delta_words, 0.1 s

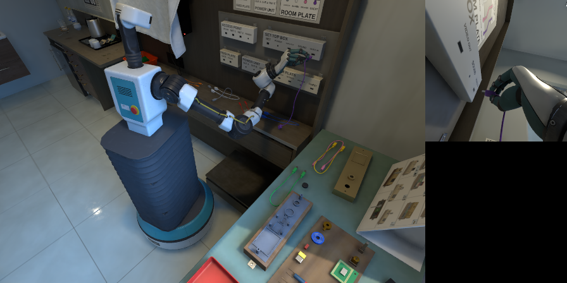R 393 471 1033, 97 -3 -24, -5 -100 -6, 4, tips 15 36 124, 24 55 126, 6 55 125, -10 43 56, -22 42 51. Base. Camera 1643, -5 68 73, 100 7 0

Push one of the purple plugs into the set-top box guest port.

R right 9 away 8 tipaway 0 close 4t502521492i498490496m499490495r500500500l501499501 B500500500
